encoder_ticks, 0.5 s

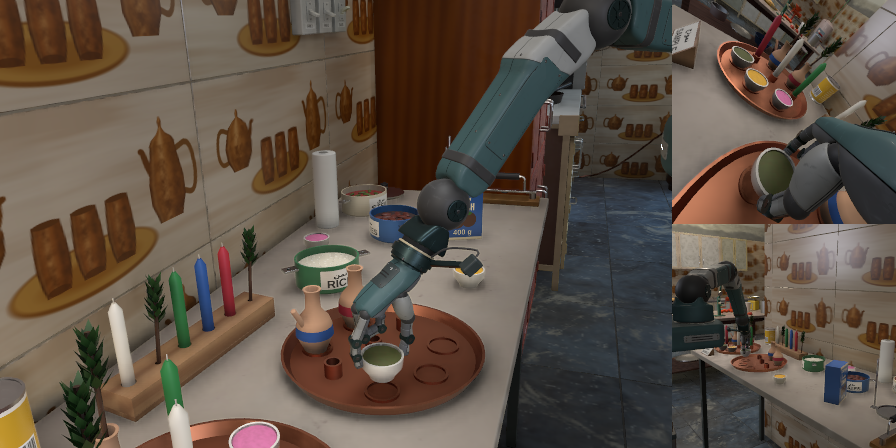R joints -52 71 69 3 0, 478 564 70, 0 0 -100, 61 79 0, 38, tips 15 11 124, 15 84 125, 7 44 63. Torso joints 872. Base. Camera 143 1243 529, 48 -82 -32, -87 -49 -5
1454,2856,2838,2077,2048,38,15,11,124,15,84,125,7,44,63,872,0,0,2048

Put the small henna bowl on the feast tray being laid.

1454,2869,2829,2070,2048,23,16,21,124,16,75,125,7,44,63,872,0,0,2048
